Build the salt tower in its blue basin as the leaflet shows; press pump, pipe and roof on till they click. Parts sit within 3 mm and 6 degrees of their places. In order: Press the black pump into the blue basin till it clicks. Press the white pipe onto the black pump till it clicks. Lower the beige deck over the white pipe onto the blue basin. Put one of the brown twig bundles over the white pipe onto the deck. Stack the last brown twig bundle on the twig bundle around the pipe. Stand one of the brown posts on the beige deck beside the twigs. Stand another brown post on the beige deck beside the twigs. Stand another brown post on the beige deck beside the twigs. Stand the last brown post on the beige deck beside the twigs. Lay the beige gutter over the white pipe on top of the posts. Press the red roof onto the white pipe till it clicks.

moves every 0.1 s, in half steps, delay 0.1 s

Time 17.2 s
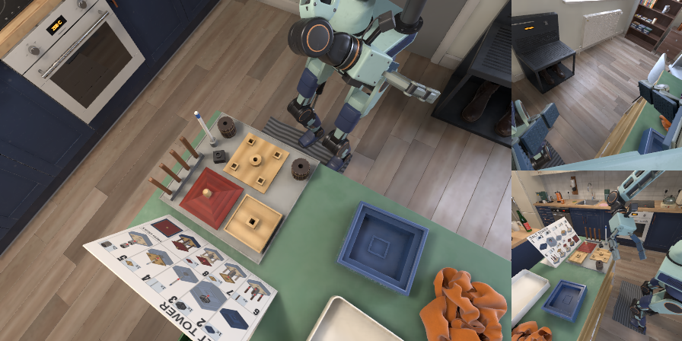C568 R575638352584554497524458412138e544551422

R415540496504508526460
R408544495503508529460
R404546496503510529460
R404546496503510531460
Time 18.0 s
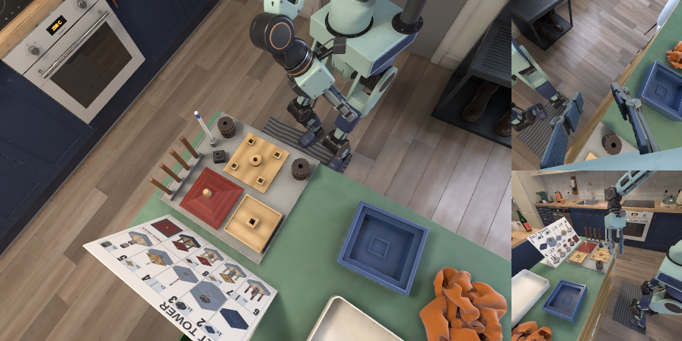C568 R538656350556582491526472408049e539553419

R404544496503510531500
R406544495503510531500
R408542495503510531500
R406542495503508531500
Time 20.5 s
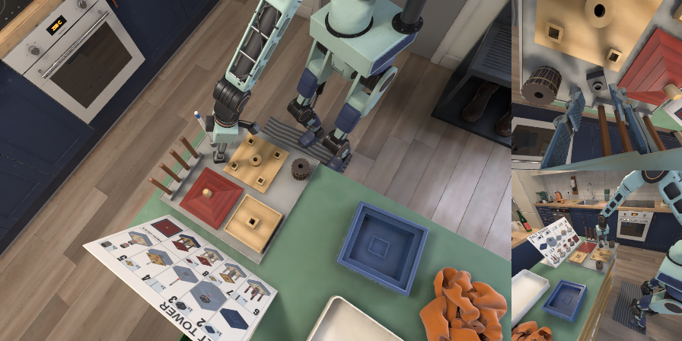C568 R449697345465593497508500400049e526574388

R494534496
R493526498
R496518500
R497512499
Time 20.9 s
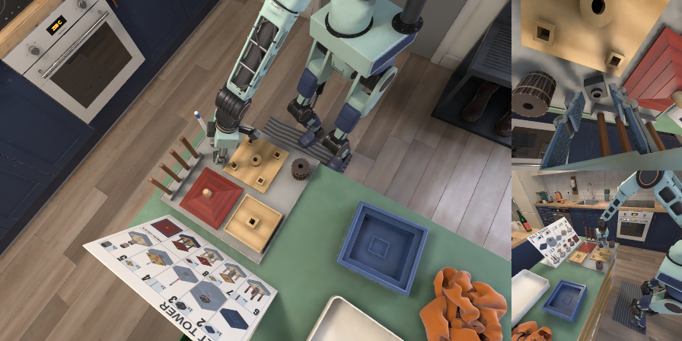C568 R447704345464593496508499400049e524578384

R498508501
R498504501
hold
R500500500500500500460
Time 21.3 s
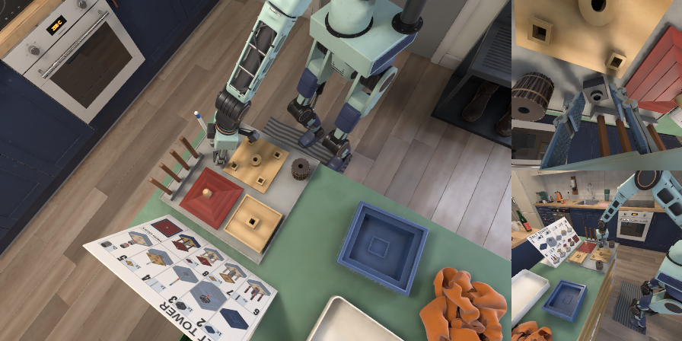C568 R447705344463593496508499400049e524579384

R500500500500500500460
R500500500500500500460
R500500500500500500462
hold
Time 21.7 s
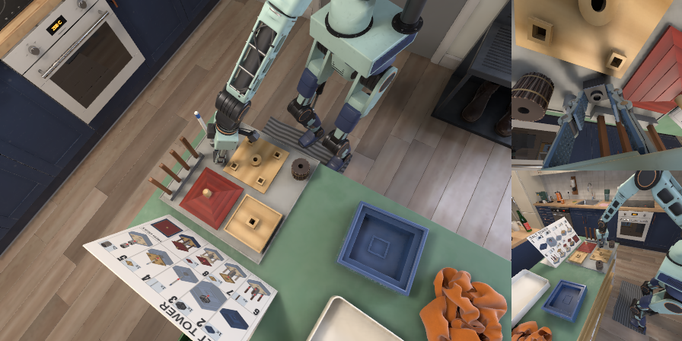C568 R447705344463593496508499400038e524579384

hold
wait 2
R502480499
R507458495
R530444482500494500500
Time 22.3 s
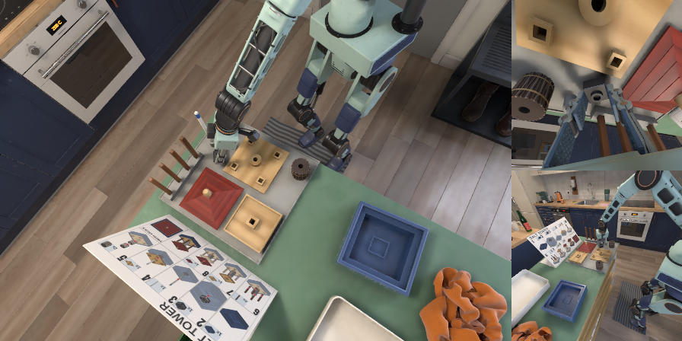C568 R447704344463593496508499400037e524578384

R555442466500486500500
R574450452500482500500
R581462448500480500500
R582470445500478500500
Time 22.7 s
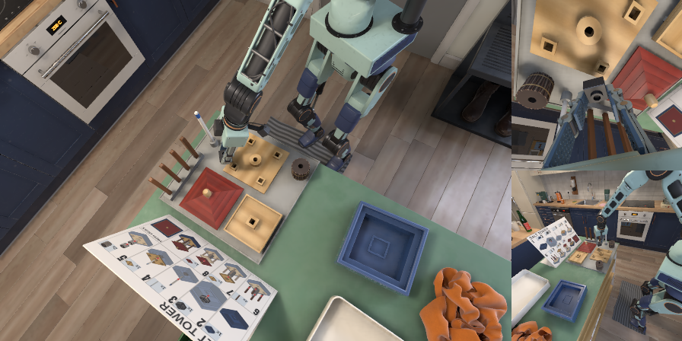C568 R458692338464593492517499401037e532570388

R584474446502478499500
R588476445501478497500
R587480443499480498500
R587484443500480500500
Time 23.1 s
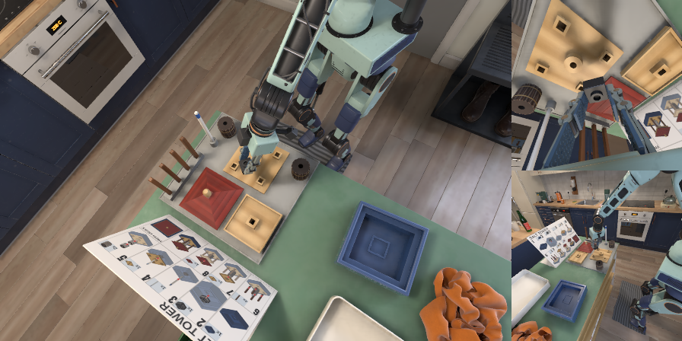C568 R476686326466593487533499406037e542566390

R587488443500478500500
R589490442500476500500
R587492443500478500500
R589496442500478500500
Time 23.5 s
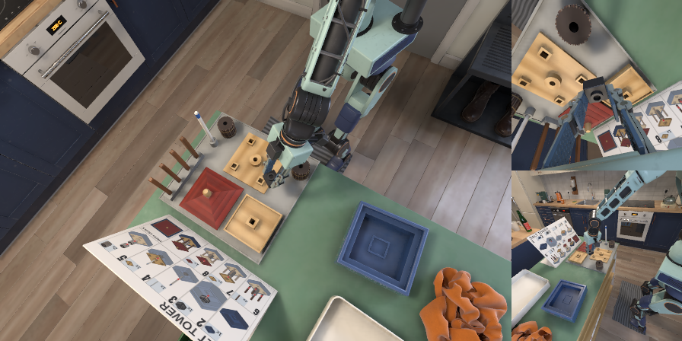C568 R496683314468593482548499412037e549566390

R590502444499478498500
R588504445499478498500
R589504442498476501500
R587504443498478501500
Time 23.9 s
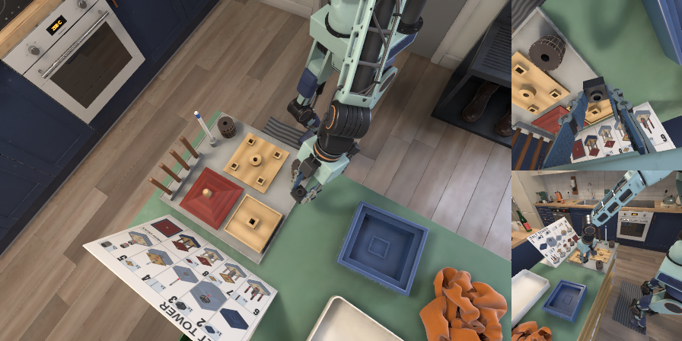C568 R515683302472593477561499421037e555567387

R587504443500478500500
R588506445499478498500
R589506442499478498500
R588504445500478500500
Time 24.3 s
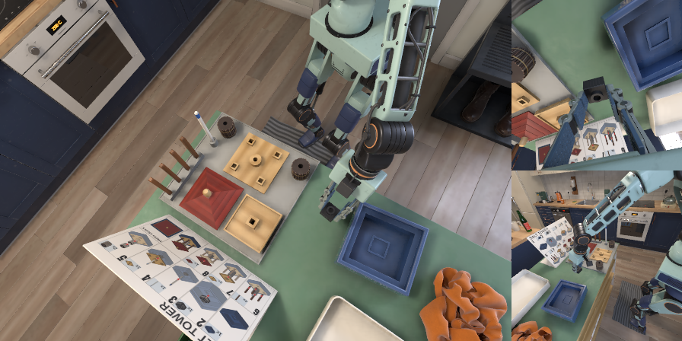C568 R535684290476593472574499433037e561571382

R585504444498478501500
R588506445497478499500
R584510446498478501500
R576530452500480500500
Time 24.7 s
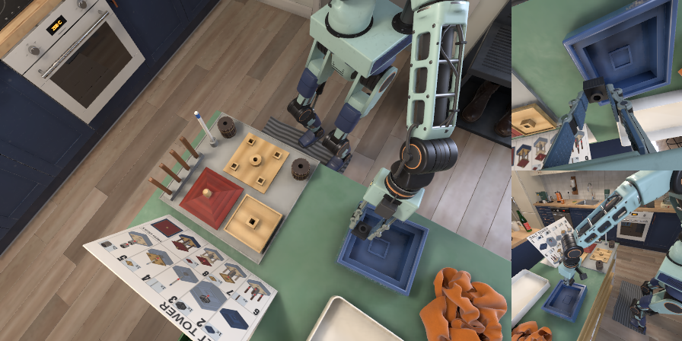C568 R554685278480593469584499445037e566578376

R555548464500486500500
R531550480497492499500
R512542493
R500530500
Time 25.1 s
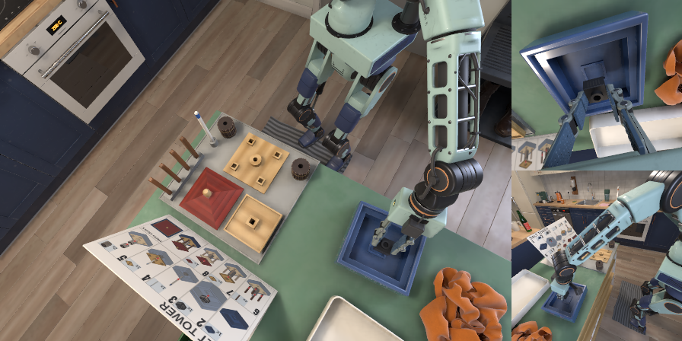C568 R567694270483593467589500455037e570587370

R498518501
R498510501
hold
R500500500
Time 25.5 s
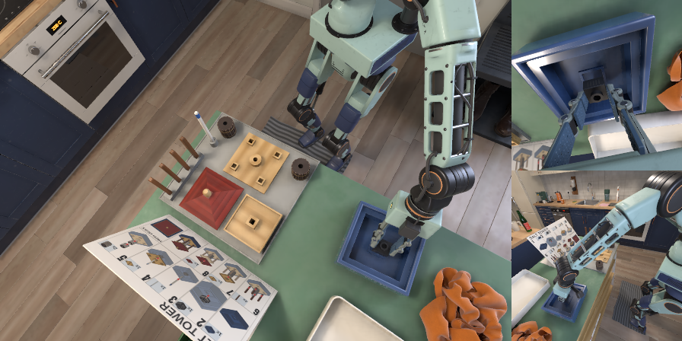C568 R567699270484593466589499455037e570589368

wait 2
R501506504
R501512508
R500514506
R499512503
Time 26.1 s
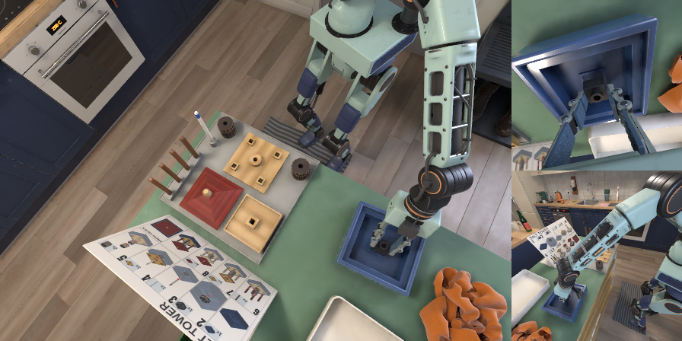C568 R567700270484593466589499455037e571589368

R500510500
R500510500
R500512500
R500512500
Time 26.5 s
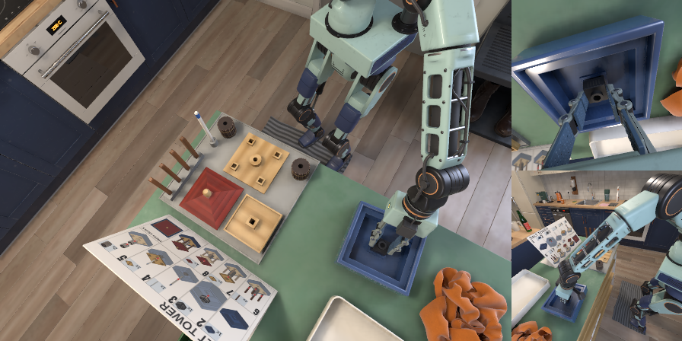C568 R567703271484593466589499455037e571590368

R500510500
R501508502
R501510502
hold
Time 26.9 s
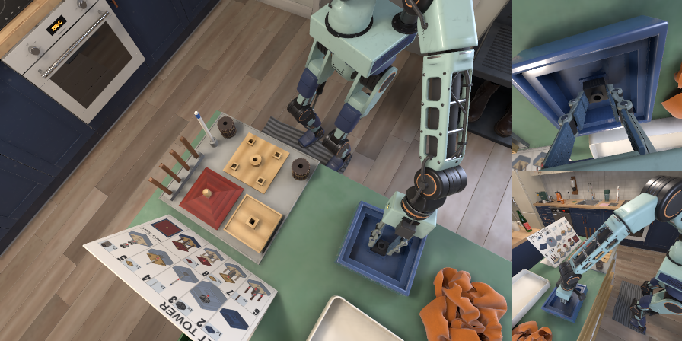C568 R567704271484593466589499455037e571591367

R501506502
R501502502
R501500502
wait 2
R501500502500500500523
hold
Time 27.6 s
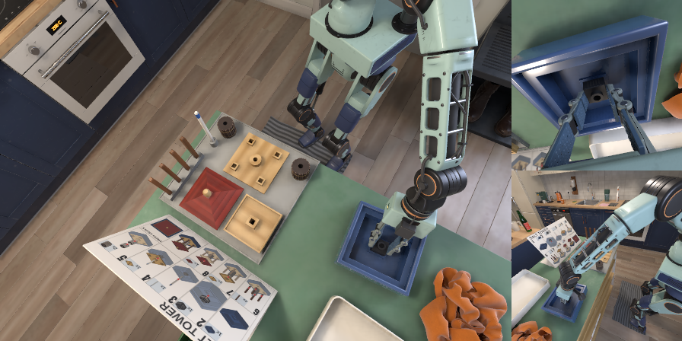C568 R567704271484593466589499455037e571591367

hold
hold
hold
hold
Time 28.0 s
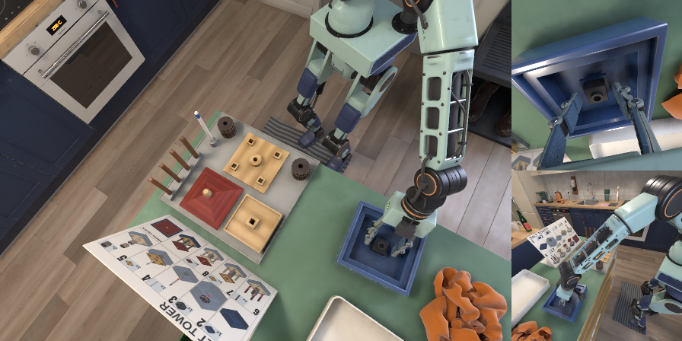C568 R567704271484593466589499455060e571591367

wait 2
R502482506
R504462516500502500482
R491442533
R470436550502504499500
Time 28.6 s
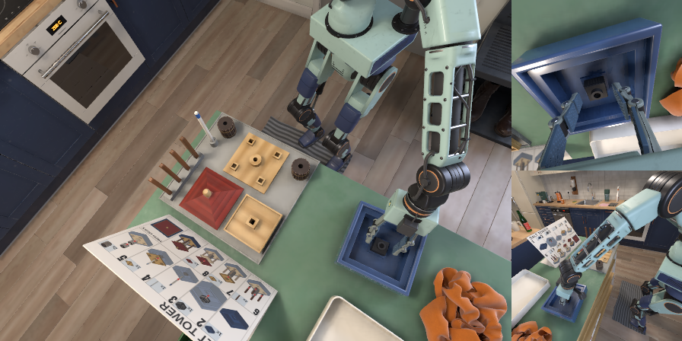C568 R568700272484593466589499455060e571588369

R444450560502508499500
R427472562502510499500
R417482562502510499500
R417482562502510499500
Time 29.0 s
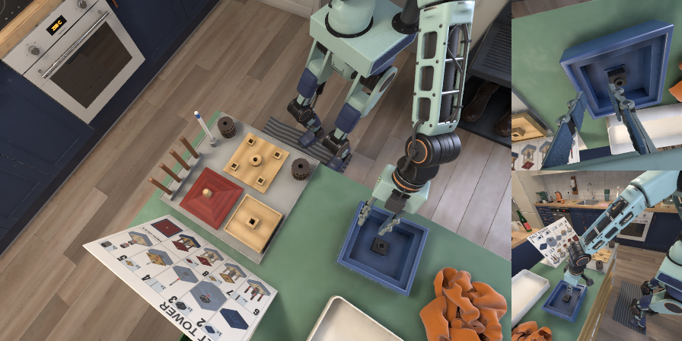C568 R557690284482593467587499450042e567575379

R417482562501510502500
R419484561501510502500
R419482563502510499500
R419482561502510499500
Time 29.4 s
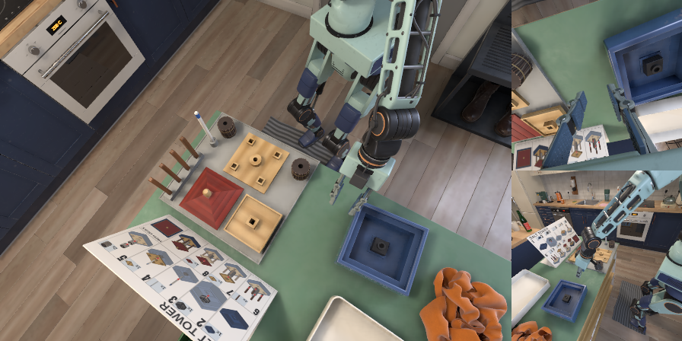C568 R539686297480593468583499444042e560567388

R417482562502510499500
R420484561502510499500
R417482564503510501500
R419482563501508502500
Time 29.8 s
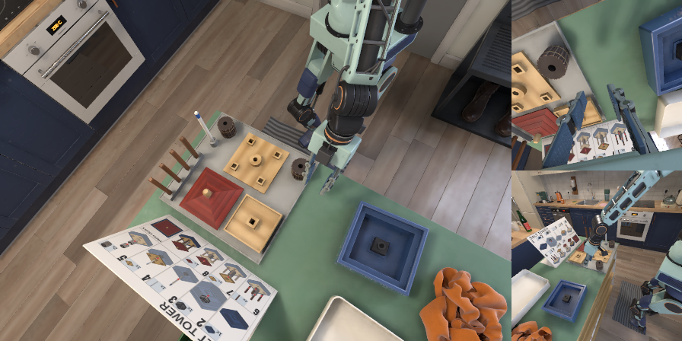C568 R521682311478593470579498438042e552561397

R419482561500510500500
R419484561502510499500
R420484559502510499500
R419484561502510499500
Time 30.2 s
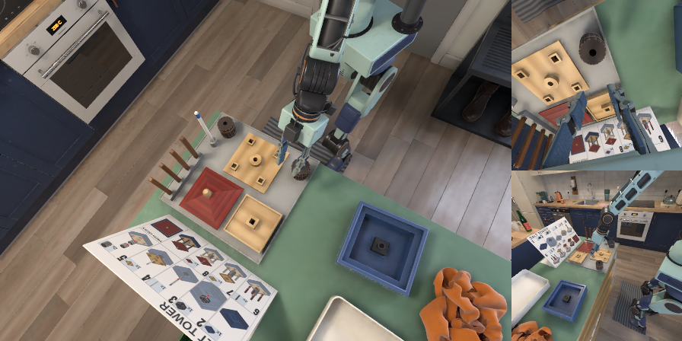C568 R502678324476593472574499433042e546557405

R419482561501510502500
R420482561501510502500
R419482561500510500500
R417482562502510499500
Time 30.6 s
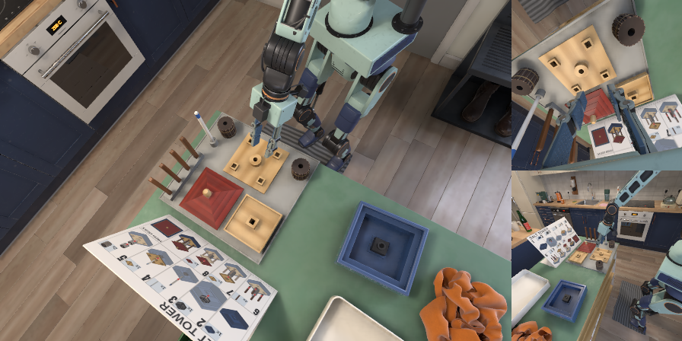C568 R485674337474593474569499428042e541554413

R417482562502510499500
R419482561500510500500
R419482561501510502500
R420482559501508502500
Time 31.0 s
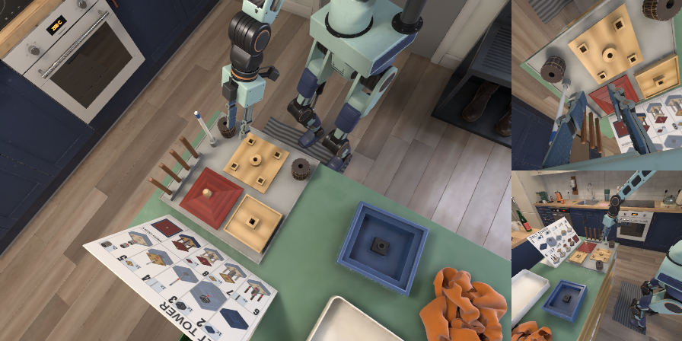C568 R466671351473593476564499423042e536554418

R434486551500508500500
R449490539500506500500
R465492526501504502500
R477496518501504502500
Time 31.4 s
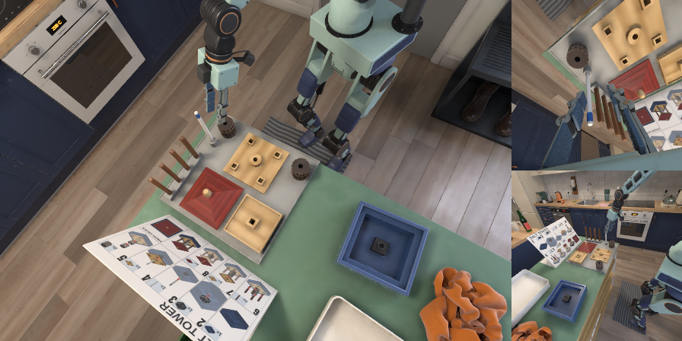C568 R451667362471593477560499420042e531554421

R488498509
hold
R500500500
hold
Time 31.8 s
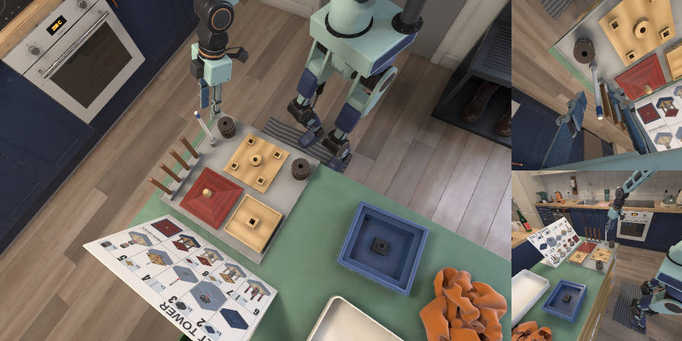C568 R448667364470593478558499419042e530555421

R497502499
R489512494
R479522489
R470530484
R470530484
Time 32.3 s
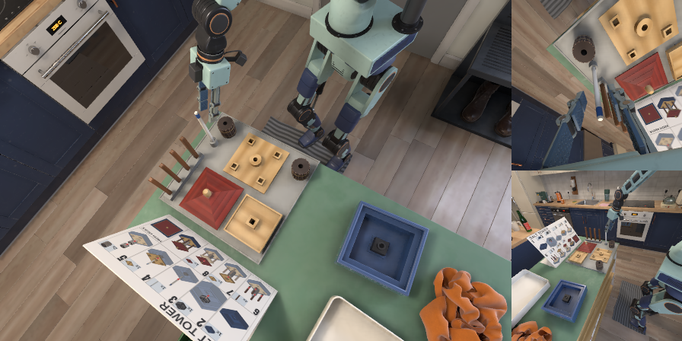C568 R446669363470593478558499419042e528556419

R476524488500500500500
R484516491
R489510494
R494506496
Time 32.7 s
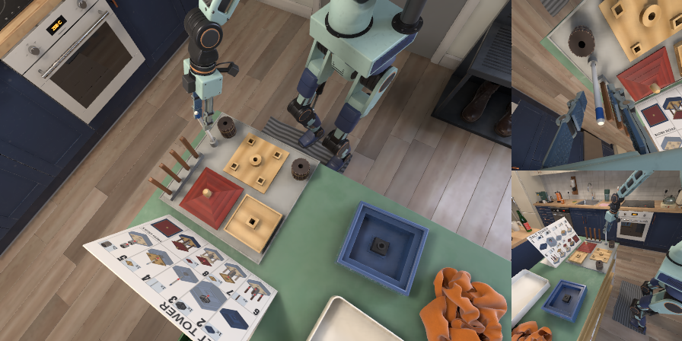C568 R441674360471593478558499419042e522560415

R497504497
hold
R500500500
R500498500500500500460
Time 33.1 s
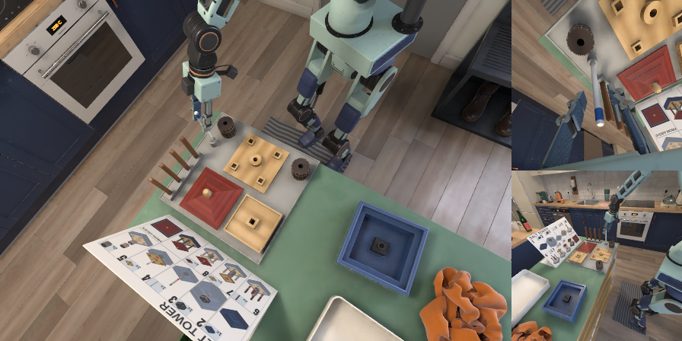C568 R440675359471593478558499419042e521560414

R500500500500500500460
R500500500500500500460
R500500500500500500466
hold
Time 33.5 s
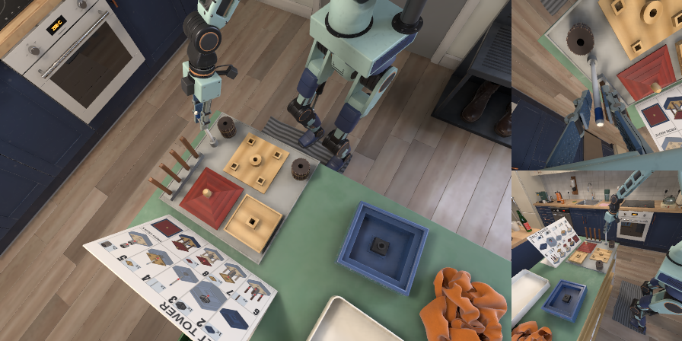C568 R440675359471593478558499419015e521560414

hold
hold
hold
R501480502
R500456500
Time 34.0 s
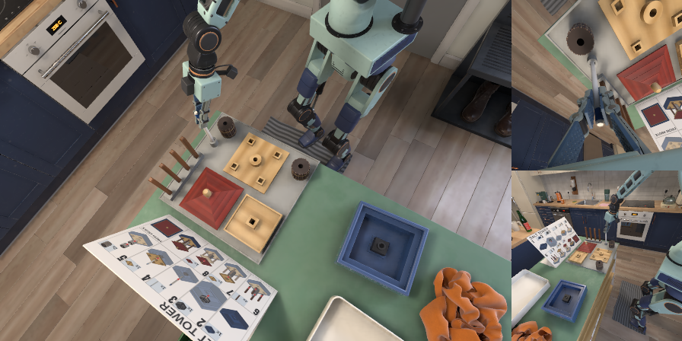C568 R440675359471593478558499419011e521560414

R503426497
R512414491502498499500
R535426474500492500500
R563452457500486500500
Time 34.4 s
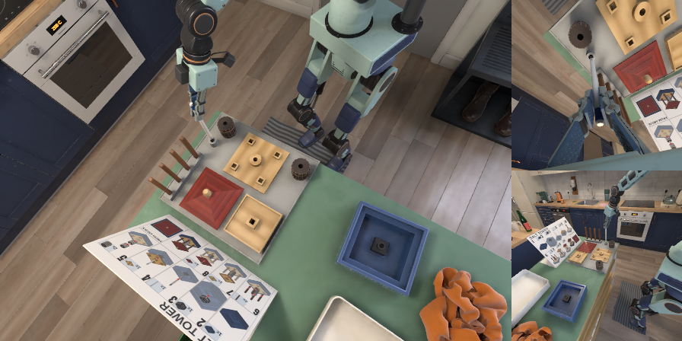C568 R441661359471593478559500419011e526557418

R577478445500482500500
R582492441502480499500
R582498441501480497500
R583498438499480498500
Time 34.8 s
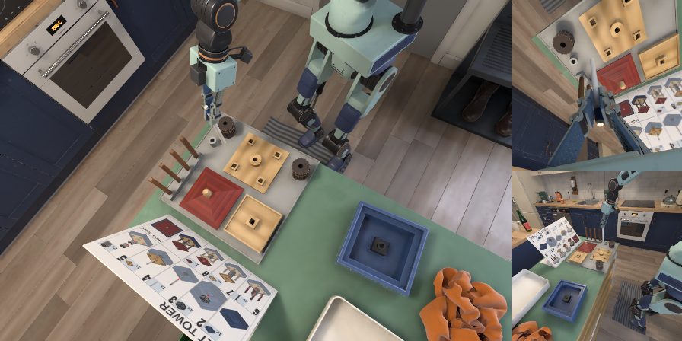C568 R457655348473593475568500427011e534554420

R586498439499480498500
R584498440500480500500
R584496440500480500500
R584496440500482500500
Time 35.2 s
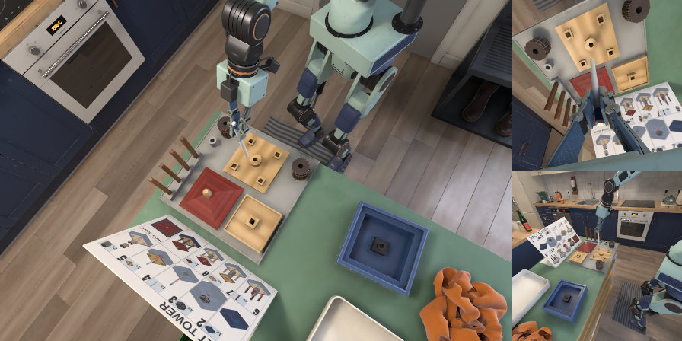C568 R475654335478593471579500438011e539553419

R585496437499480498500
R583498438499480498500
R583498438497480499500
R584498440498482501500
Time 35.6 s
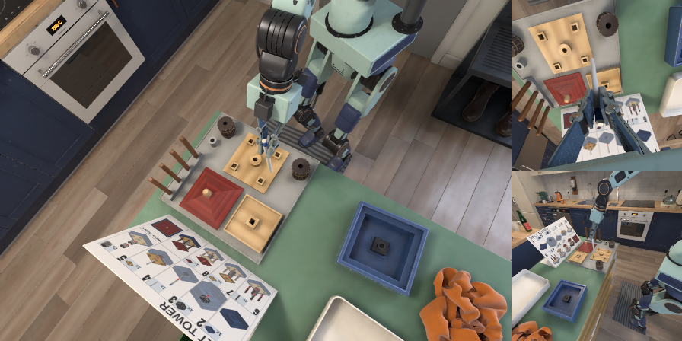C568 R494653321482593469587500450011e542553416

R584496440500480500500
R585496437500480500500
R585496437499480498500
R584498440499480498500
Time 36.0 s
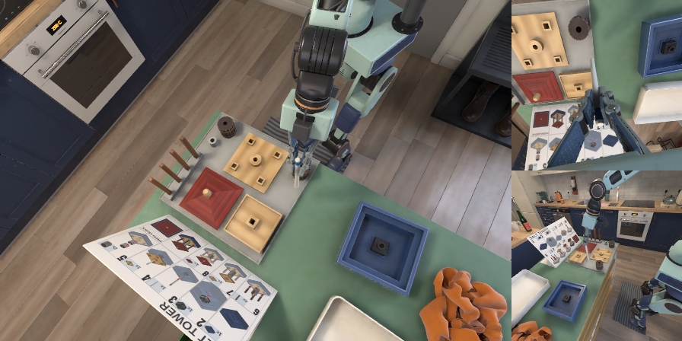C568 R513652308487593466593500463011e544555410

R584498440499480498500
R582498441498482501500
R584496440498482501500
R586496439498480501500
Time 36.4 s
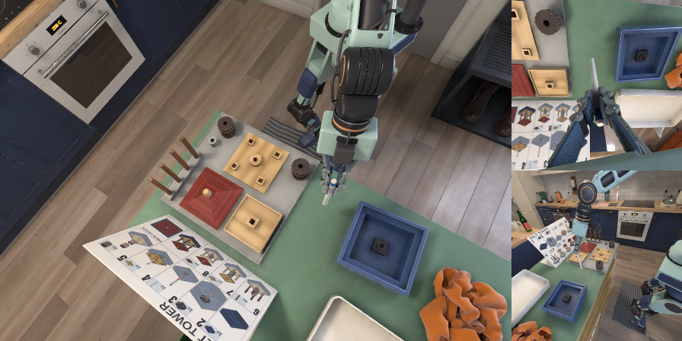C568 R531652295492593465597499477011e546558402

R583496438500480500500
R584498440499480498500
R584498440497480499500
R582502441497480499500
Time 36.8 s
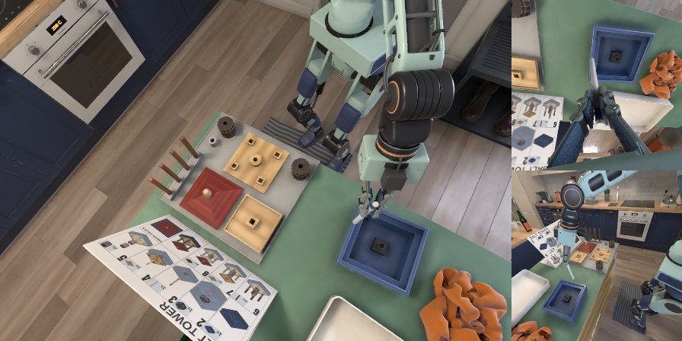C568 R550651282497593465600500491011e549564392

R570520449500484500500
R557542459500488500500
R531548475497492499500
R512540491
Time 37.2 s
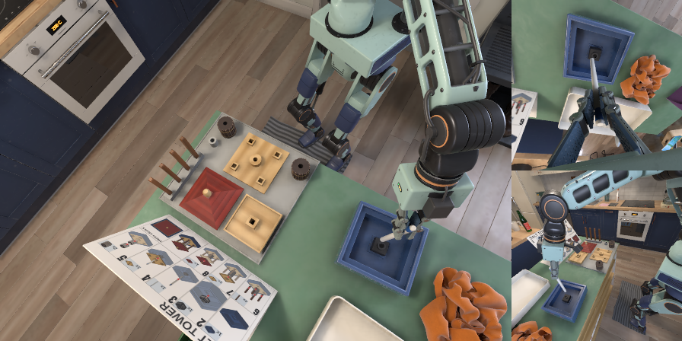C568 R565656271501594465600500503011e552572381

R500528500
R498520501
hold
hold
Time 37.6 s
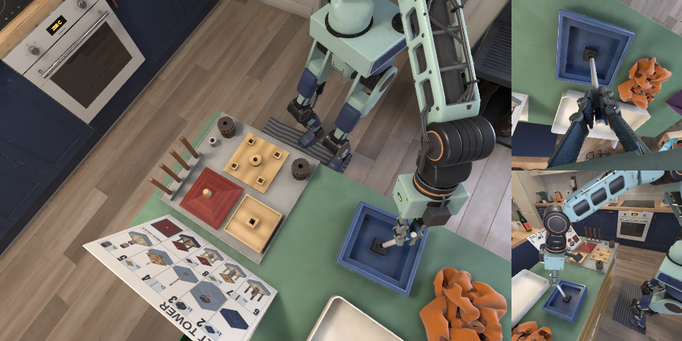C568 R567663270503593464600499505011e552574379

hold
R500500500
hold
R498506501
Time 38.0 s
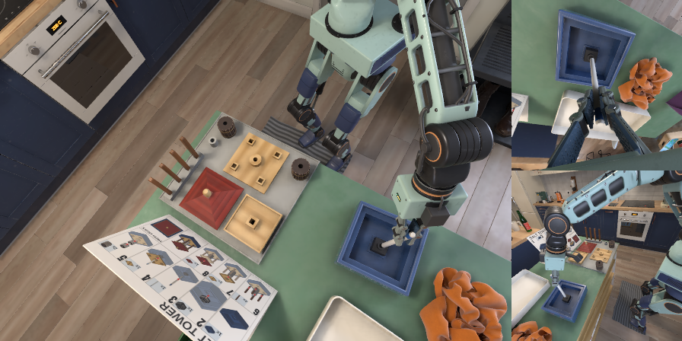C568 R567663270503593464600499505011e552574379

R497512499
R497512499
R497508499
R498508501
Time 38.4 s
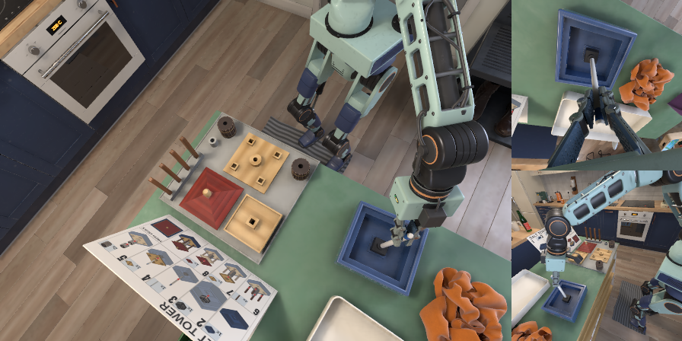C568 R566665270503593464600499505011e552575379

R500512500
R500514500
R501514502
R501510502
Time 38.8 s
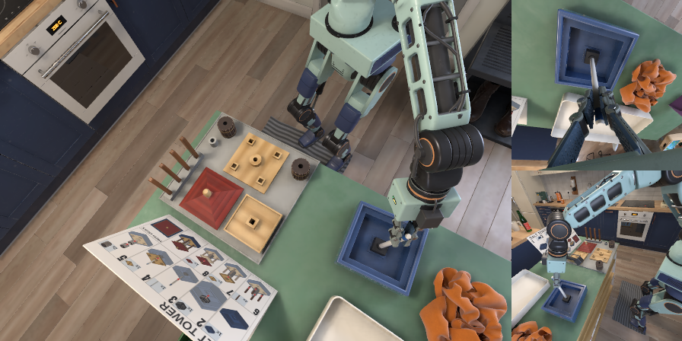C568 R566667270503593464600499505011e552575378

R500510500
hold
hold
R500508500
R500504500
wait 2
R500504500501500502523
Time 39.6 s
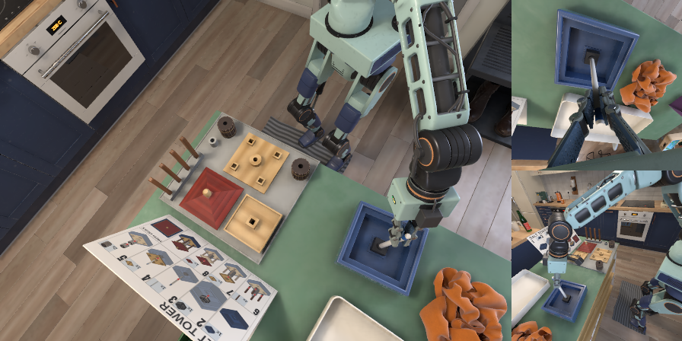C568 R566668270503593463600499505011e552575378

hold
hold
hold
hold
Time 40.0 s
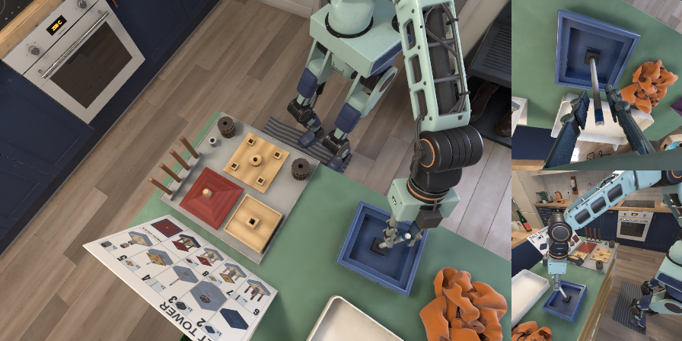C568 R566668270502593464600500505034e553575378

hold
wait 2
R495502515500506500500
R487506533500516500530
R476512554498526501500
